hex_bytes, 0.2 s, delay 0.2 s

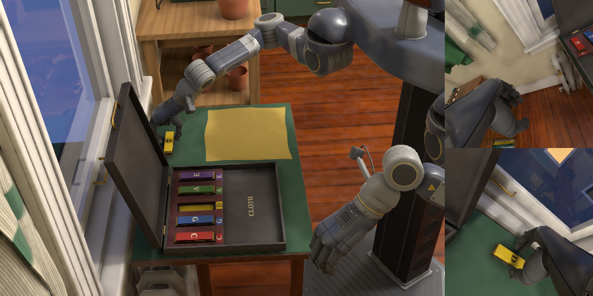R -229 1059 1274, 0 100 0, -100 0 0, 35, tips 15 23 124, 24 72 125, 6 73 125, -10 40 66, -22 39 59. L 162 891 684, 0 100 0, 94 0 35, 30, tips 15 -24 125, 21 -69 125, 4 -69 125, -13 -70 122, -27 -72 109. Base. Camera 1092, -4 66 75, 100 6 0

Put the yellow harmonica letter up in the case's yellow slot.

7FF7FE8098008008009E6800800800800800800800800800800800800800800800800800800800800800AED800800800800800800800800800800800800800800800800800800
